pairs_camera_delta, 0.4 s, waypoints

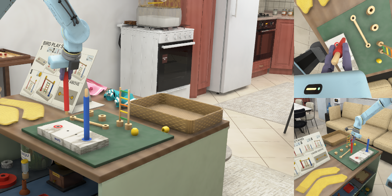R -294 -81 1496, -25 77 59, 84 -14 53, 17. Camera 1311, 3 -96 -27

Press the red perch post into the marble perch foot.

position x=-20 y=+19 z=-49 rotation rx=-0.3 ry=-0.1 rz=+0.2 grip=-17
